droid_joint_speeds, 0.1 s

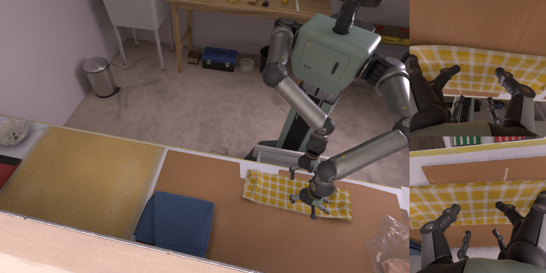R joints 93 -18 -112 77 -62 -5 68, 475 202 906, 21 12 -97, -47 88 0, 67, tips 0 -43 145, 23 103 129, 0 42 147, -23 102 129. L joints 99 32 -124 76 -65 22 -106, 582 264 907, -13 -6 -99, 48 -88 -1, 67, tips 0 43 145, 23 -102 129, 0 -41 146, -23 -102 129. Torso joints 788. Base. Camera 1211 222 1979, -47 -39 -79, -65 76 1

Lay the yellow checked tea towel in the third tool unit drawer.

[0.00, 0.02, 0.00, 0.03, 0.00, -0.01, 0.00, 0.46, 0.000, 0.000, 0.000, 0.000, 0.000, 0.000, 0.000, 0.000, 0.000, 0.000, 0.000, 0.000, 0.00, 0.00, 0.00, 0.00, 0.00, 0.00, 0.00, 0.47, 0.000, 0.000, 0.000, 0.000, 0.000, 0.000, 0.000, 0.000, 0.000, 0.000, 0.000, 0.000, 0.000, 0.000, 0.000, 0.00]
